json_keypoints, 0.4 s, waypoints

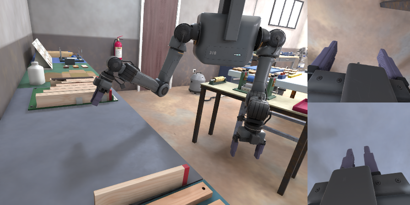R 343 -657 156, 24 -40 -88, -86 -52 1, 25. L 460 53 26, 0 0 -100, 0 -100 0, 94. Base. Camera 1155 -330 489, -93 -4 -35, -7 99 7
{"right": {"points": [314.8, -608.3, 261.7, 362.9, -645.0, 155.6, 324.0, -668.5, 155.8]}, "left": {"points": [460.1, 53.2, 145.6, 460.1, -3.7, 25.6, 460.1, 110.3, 25.6]}, "base": [0.0, 0.0, 0.000]}

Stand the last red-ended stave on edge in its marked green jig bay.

{"right": {"points": [427.3, -515.0, 262.2, 476.2, -551.3, 156.3, 437.2, -574.8, 156.1]}, "left": {"points": [460.1, 53.3, 145.7, 460.2, -3.7, 25.7, 460.2, 110.3, 25.7]}}
